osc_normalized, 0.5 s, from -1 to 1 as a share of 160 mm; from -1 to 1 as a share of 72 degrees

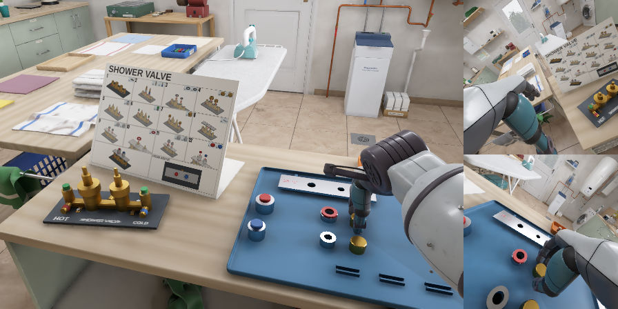R 803 -485 27, 0 0 -100, 99 -11 0, 37, tips 21 29 153, 33 86 155, 9 87 154. L 674 348 314, 0 0 -100, -100 0 0, 119, tips 21 14 152, 30 -130 154, 6 -130 154. Camera 165 -341 547, 84 19 -51, 22 -98 -1

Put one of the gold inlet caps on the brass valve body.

[0.004, -0.001, -0.009, -0.001, 0.002, 0.000, 0.53, -0.001, 0.045, 0.003, 0.000, -0.032, 0.000, 0.000, -0.032, 0.000, 0.000, 0.000, 0.000, 0.000, 0.000, 0.000, -1.00, 0.000, 0.000, 0.000, 0.000, 0.000, 0.000, 0.000, 0.000, 0.000]
